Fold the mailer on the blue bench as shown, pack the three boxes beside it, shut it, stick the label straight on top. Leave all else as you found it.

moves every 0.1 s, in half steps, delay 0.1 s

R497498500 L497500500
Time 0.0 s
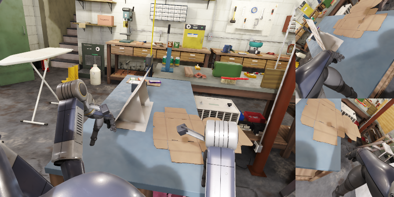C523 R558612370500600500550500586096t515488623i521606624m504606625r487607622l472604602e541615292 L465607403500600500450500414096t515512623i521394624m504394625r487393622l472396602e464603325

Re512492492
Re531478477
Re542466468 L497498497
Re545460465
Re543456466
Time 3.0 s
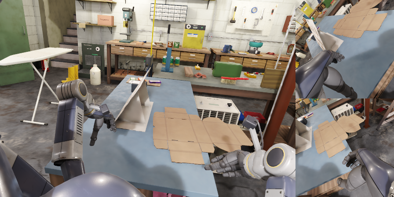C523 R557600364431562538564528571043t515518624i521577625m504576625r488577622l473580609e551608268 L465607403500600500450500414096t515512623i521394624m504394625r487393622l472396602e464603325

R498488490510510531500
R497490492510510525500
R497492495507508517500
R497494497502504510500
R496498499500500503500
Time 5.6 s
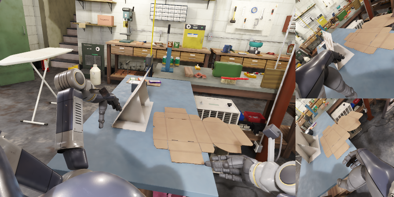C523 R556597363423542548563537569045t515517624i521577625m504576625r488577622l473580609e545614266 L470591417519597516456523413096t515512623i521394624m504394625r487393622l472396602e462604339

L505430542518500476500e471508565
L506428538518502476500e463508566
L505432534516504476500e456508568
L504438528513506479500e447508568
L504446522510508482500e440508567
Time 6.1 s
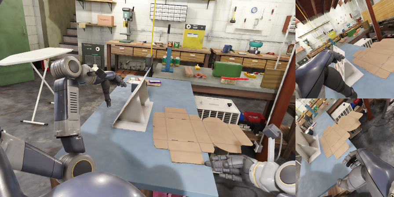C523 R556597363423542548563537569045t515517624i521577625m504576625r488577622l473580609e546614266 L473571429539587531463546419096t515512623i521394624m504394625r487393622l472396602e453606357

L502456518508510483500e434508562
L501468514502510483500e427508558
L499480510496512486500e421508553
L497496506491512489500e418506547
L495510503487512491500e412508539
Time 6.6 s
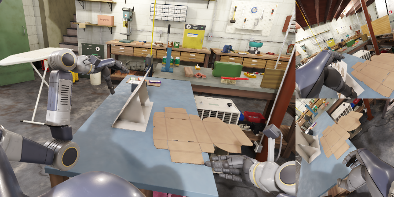C523 R556597363423542548563537569045t515517624i521577625m504576625r488577622l473580609e545614266 L475560434554579530463554424096t515512623i521394624m504394625r487393622l472396602e434607375

L490522502481512491500e410506532
L484532499474510493500e409504524
L480542498470508492500e409504515
L474548496466506493500e408504507
L469552496463504494500e411502501
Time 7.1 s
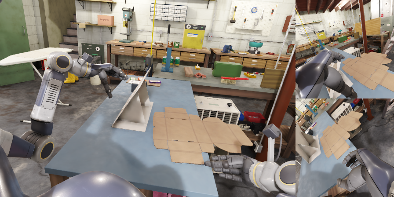C523 R556597363423542548563537569045t515517624i521577625m504576625r488577622l473580609e545614266 L473568434561579508459540418096t515512623i521394624m504394625r487393622l472396602e409609383

L464554495460500491500e416502495
L461554492457498491500e420502488
L460552491457498491500e427500483
L460548488458496492500e432500480
L461546489460494491500e439500478
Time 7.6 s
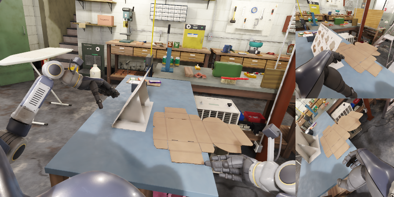C523 R556597363423542548563537569045t515517624i521577625m504576625r488577622l473580609e545614266 L464583432567571478461509408096t515512623i521394624m504394625r487393622l472396602e386610380

L461540489463492491500e445500478
L464536489464492492500e451498477
L465530491467492492500e459498477
L468526490471492493500e466498478
L474522490474494493500e471498482
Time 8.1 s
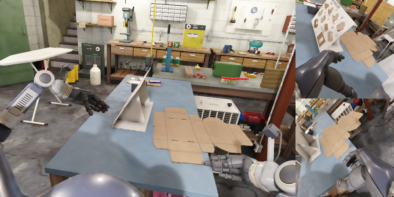C523 R556597363423542548563537569045t515517624i521577625m504576625r488577622l473580609e545614266 L454593428575553461467478408096t515512623i521394624m504394625r487393622l472396602e371610373

L480516493480494493500e478498486
L483510495486496495500e484498491
L488506495491498498500e491498495
L494502497496498499500e496498499
hold
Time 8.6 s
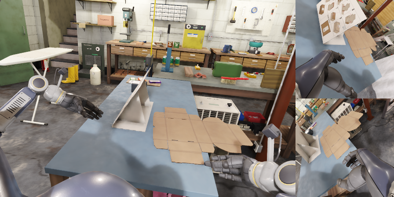C523 R556597363423542548563537569045t515517624i521577625m504576625r488577622l473580609e545614266 L449597427579542456470464412096t515512623i521394624m504394625r487393622l472396602e365610369

hold
L500500497
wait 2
L499498499 B498503497
B496509492
B494515486
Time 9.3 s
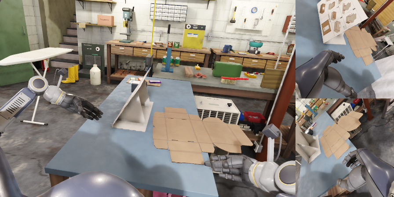C523 R556597363423542548563537568045t515517624i521577625m504576625r488577622l473580609e545614266 L449598427580541456470463412096t515512623i521394624m504394625r487393622l472396602e364610369

B491520482
B488525477
B487530472
R497498497 B485534468
B483538464
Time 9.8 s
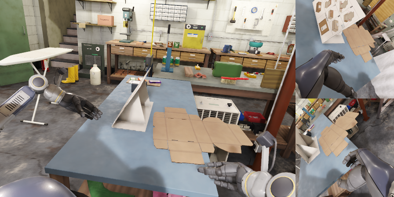C523 R549597355427542554568537563045t515517624i521577625m504576625r488577622l473580609e530614259 L447597427576541450463464414096t515512623i521394624m504394625r487393622l472396602e358610376

B482543460
B480548456
B478551453
B477554450
B477557447
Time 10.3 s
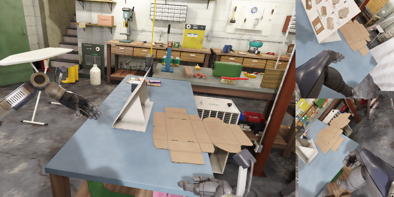C523 R533597340437541565577537552045t515517624i521577625m504576625r488577622l473580609e499614249 L444597428567541438450463421096t515512623i521394624m504394625r487393622l472396602e348610392

B476560445
B475562443
B474564441
B473565440
B473566439
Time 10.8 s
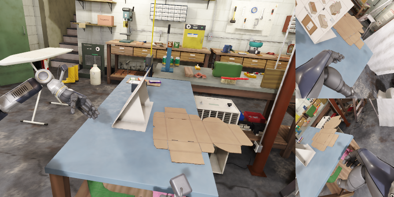C523 R507597325452542577587537534045t515517624i521577625m504576625r488577622l473580609e455614243 L439597430552541425434463434096t515512623i521394624m504394625r487393622l472396602e338610416

B473567439
B473567439
B473566439
B474564440
B474563442
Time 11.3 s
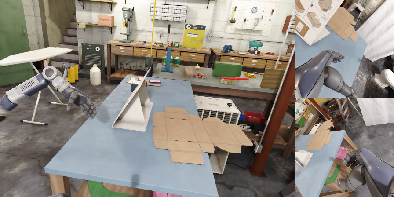C523 R476597316472542586592537512045t515517624i521577625m504576625r488577622l473580609e406614248 L435597434533541415421463452096t515512623i521394624m504394625r487393622l472396602e334610443

B475561443
B476559445
B477557448
B477554451
B479550453
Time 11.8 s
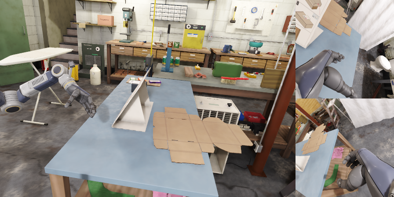C523 R447597313491542591593537492045t515517624i521577625m504576625r488577622l473580609e364614263 L432597437514541410412463470096t515512623i521394624m504394625r487393622l472396602e335610469

B480546457
B482542461
B484537465
B486533469
B487528474
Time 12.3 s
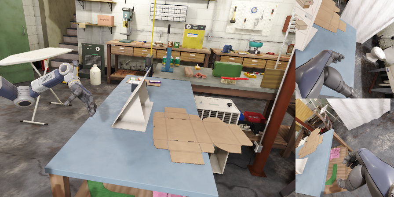C523 R425597316506542591590537477045t515517624i521577625m504576625r488577622l473580609e335614279 L431597441499541409408463485096t515512623i521394624m504394625r487393622l472396602e340610487

B489523478
B492518483
B495513488
B497507493
B499503498
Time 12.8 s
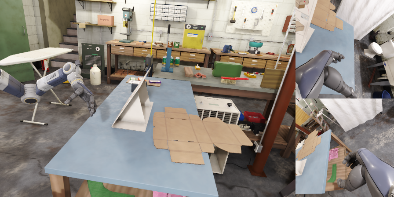C523 R415597318513542590588537470045t515517624i521577625m504576625r488577622l473580609e322614289 L430597442492541409407464492096t515512623i521394624m504394625r487393622l472396602e343610496

B500505500
B501511500
B501518500
B501525500
B502532500
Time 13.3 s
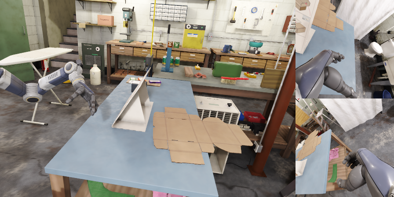C523 R415597322514541590588537470045t515517624i521577625m504576625r488577622l473580609e322614294 L431597446491542410407464492096t515512623i521394624m504394625r487393622l472396602e345610500

B502539500
B503544500
B503549500
B503553500
B504558500
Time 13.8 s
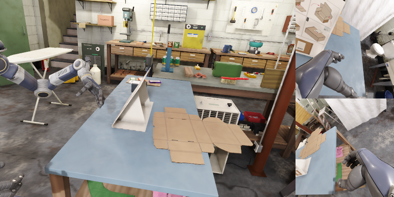C523 R419597344513541590588537470045t515517624i521577625m504576625r488577622l473580609e326614316 L435597468491541409407463492096t515512623i521394624m504394625r487393622l472396602e348610522

B504561500
B504565500
B504567500
B505569499
B505570499
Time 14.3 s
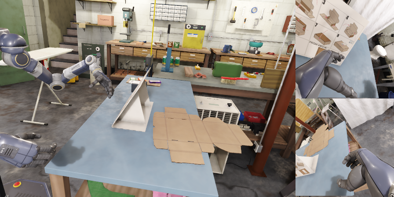C523 R425597379513542590588537470045t515517624i521577625m504576625r488577622l473580609e332614350 L441597503491541409407463492096t515512623i521394624m504394625r487393622l472396602e355610557

B504570500
B504570500
B504569500
B504568500
B504565500
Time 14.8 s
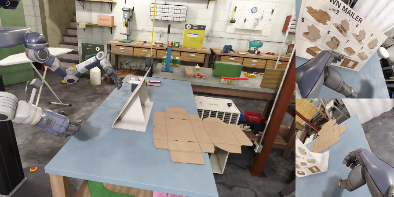C523 R432597417514542590588537470045t515517624i521577625m504576625r488577622l473580609e339614389 L448597541491541409407463492096t515512623i521394624m504394625r487393622l472396602e362610595

B504562500
B504558500
B504554500
B503549499
B503544499
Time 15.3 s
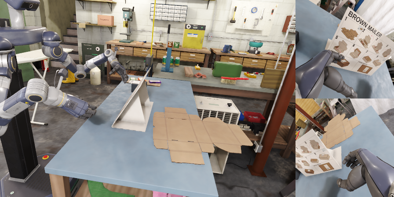C523 R438597451514542590588537470045t515517624i521577625m504576625r488577622l473580609e345614422 L454598575491541409407463492096t515512623i521394624m504394625r487393622l472396602e368610629

B503538500
B502532501
B501526500
B501520500
B501513500
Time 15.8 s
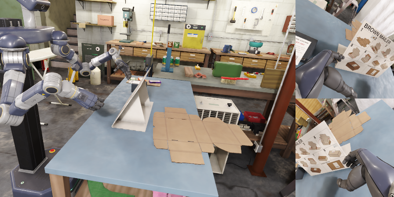C523 R442597471514542590588537469045t515517624i521577625m504576625r488577622l473580609e349614442 L458598595491541409407463492096t515512623i521394624m504394625r487393622l472396602e372610648

hold
hold
hold
hold
hold
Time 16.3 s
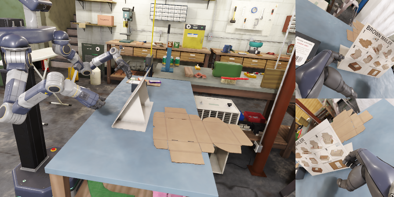C523 R443597473514542590588537470045t515517624i521577625m504576625r488577622l473580609e350614445 L459597597491541409407463492096t515512623i521394624m504394625r487393622l472396602e372610652

hold
hold
hold
hold
R514504496 L515502495t500494501i500506501m500507500r500507500l500505503
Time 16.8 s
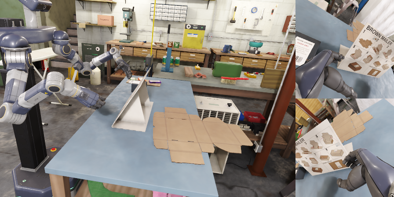C523 R443597474514542590588537470045t515517624i521577625m504576625r488577622l473580609e350614445 L459598598491541409407463492096t515512623i521394624m504394625r487393622l472396602e372610652

R534508492 L533508490t500489501i500512501m500512500r500512500l500509505
R550512489 L550514486t500488501i500513501m500512500r500512500
R560516487 L560516484t500487500i500512500m500512500r500512500l501510504
R561516485 L563514481t500488500i500511500m500512500r500512500l501510503
R560514487 L563514481500500500500t500488500i500511500m500512500r500512500l500509502
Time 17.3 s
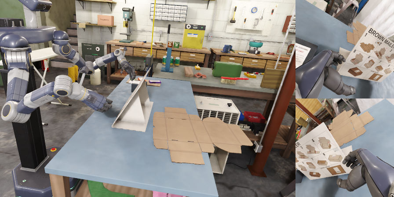C523 R453600471513542590588537470045t515517624i521577625m504576625r488577622l473580609e356611444 L469600595491541409407463493075t515499624i521409626m504407625r488407622l472405607e380607650

R560514487 L561514482t500488500i500511500m500512500r500512500l500507501e549472484
R559514488500502500500 L559514483t500491500i500503500m500501500r500505500l500505500
R551512494 L550512483t500499500i500502500m500502500r500502500
R544510502e530480503 L540508482t500499500i500503500m500502500r500502500l500504500
R537506506 L534506482t501486498i500510499m500507499l500503500
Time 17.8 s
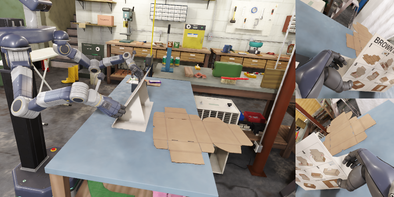C523 R470604468513541590588537470045t515517624i521577625m504576625r488577622l473580609e368604445 L487605589490541409407463493049t515484624i521420626m504419625r488421622l473417609e393601644

R534504507 L530504484t500498500i500502500m500503500
R529504507 L525504487t500492499i500504500m500503500
R522502506 L519504490t499507500i500496500m500499500
R510500504 L508502494t500505500
L501498499m500499500
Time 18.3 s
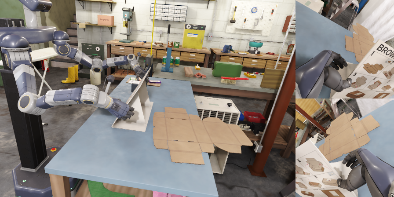C523 R479606470514541590588537470045t515517624i521577625m504576625r488577622l473580609e375600446 L495606585490541409407463493037t515478624i521426625m504424625r488423622l473420609e399598640

hold
hold
R497500500
hold
R497500500 L496498502
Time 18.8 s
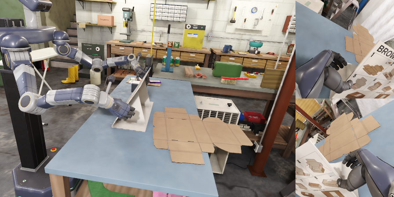C523 R480606470514542590588537469045t515517624i521577625m504576625r488577622l473580609e375600447 L496606585491541409407463493044t515483624i521423625m504423625r488423622l473420609e400598639

R499500499 L494498500
hold
R497498500
hold
hold
R498498511t500505500i500496500m500496500r500495500l500495500 L497498489t500495500i500504500m500505500r500505500l500505500
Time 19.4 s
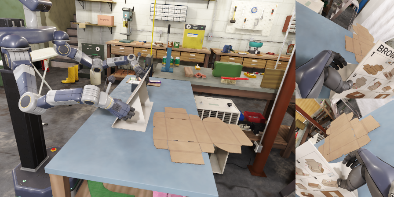C523 R480607469514542590588537469045t515517624i521577625m504576625r488577622l473580609e375600447 L495606585491541409407463493044t515483624i521423625m504423625r488423622l473420609e399598640

R500498524 L494498476
R502498534t500505500i500496500m500496500r500495500l500495500 L492498466i500505500m500505500r500505500
R504498538t500504500i500496500m500496500r500495500l500495500 L492498464t500496500i500504500m500505500r500505500l500505500e504500493
R502500537t500504500i500496500m500496500r500495500l500495500 L492500466i500504500m500505500r500505500l500505500e505498494
R502500528t500504500i500496500m500496500r500495500l500495500 L494498473t500497500i500504500m500505500r500505500l500505500
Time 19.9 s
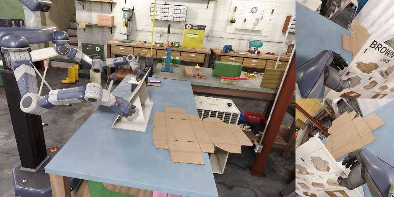C523 R481606477514542590588537469033t515523624i521572625m504571625r488570622l473573609e376601448 L494606577491541409407463493032t515478624i521429625m504430625r488430622l472427609e400599638

R501498514t500504500i500496500m500496500r500495500l500495500 L496498486t499497500i500504500m500505500r500505500l500505500
Rt500504500i500496500m500496500r500495500l500495500 Lt499497500i500504500m500505500r500505500l500505500
Rt500505500i500496500m500496500r500495500l500495500 Lt500497500i500504500m500505500r500505500l500505500
Rt500505500i500496500m500496500r500495500l500495500 L497498500t500496500i500504500m500505500r500505500l500505500
Rt500504500i500496500m500496500r500495500l500495500 Lt500496500i500504500m500505500r500505500l500505500
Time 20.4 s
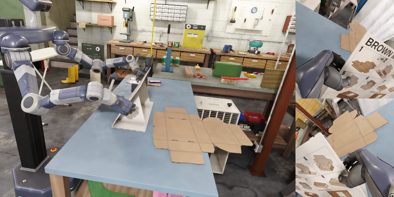C523 R481607480514542590588537469021t515529624i521565625m504565625r488563622l472565609e376602449 L494606575491541409407463493021t515473624i521435625m504438625r488437622l472435609e400599638

Rt500505500i500496500m500496500r500495500l500495500 Lt500496500i500504500m500505500r500505500l500505500
Rt500505500i500496500m500496500r500494500l500495500 Lt500496500i500504500m500505500r500505500l500505500
Rt500505500i500496500m500496500r500494500l500495500 L497498500t500496500i500504500m500505500r500505500l500506500
Rt500500499i500496500m500496500r500494500l500495500 Lt500496500i500505500m500505500r500505500l500506500
R497496500t500499499i500495500m500496500l500495500 L497494500t500496500i500505500m500505500r500505500l500505500
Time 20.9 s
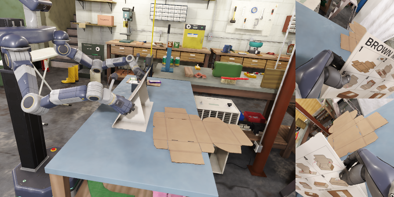C523 R481606480514542590588537469009t515536625i521559625m504559625r488554622l472557609e376602449 L494606575491541409407463493009t515468624i521441625m504445625r488445622l472443609e400599638

R497486500t500499500i500495500m500496500 L497486500t500496500i500505500
R499474501t500499500i500495500m500496500 L500474500t500495500i500505500
R503458500i500495500m500496500 L503458500t500495500i500505500
R507444501t500502500i500499500m499500500 L507444498t500497499i500502499m500502499r500505499l501504500
R511436499t501509498i500496498m500499499r500498499e522458490 L511434499t502490496i500505497m500505497r500503499
